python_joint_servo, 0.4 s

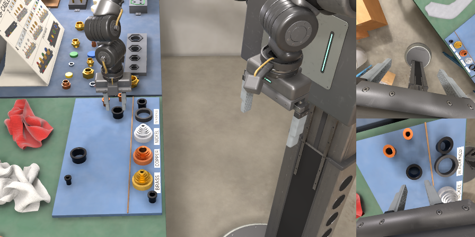R joints 79 74 -118 108 -54 -14 -116, 343 -502 77, -1 0 -100, -84 55 1, 42. L joints 133 24 -96 132 -70 36 -158, 363 136 465, 0 0 -100, 0 -100 0, 110. Torso joints 905. Camera 895 547 1020, -47 -60 -65, -80 60 2
right.servo_j([1.377, 1.292, -2.057, 1.892, -0.944, -0.245, -2.028])
right.gripper.move(0.042)
left.servo_j([2.315, 0.410, -1.684, 2.295, -1.226, 0.628, -2.753])
left.gripper.move(0.110)
torso.move(0.905)

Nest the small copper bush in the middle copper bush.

right.servo_j([1.339, 1.385, -2.050, 1.686, -0.876, -0.118, -2.291])
left.servo_j([2.314, 0.410, -1.685, 2.294, -1.226, 0.628, -2.755])
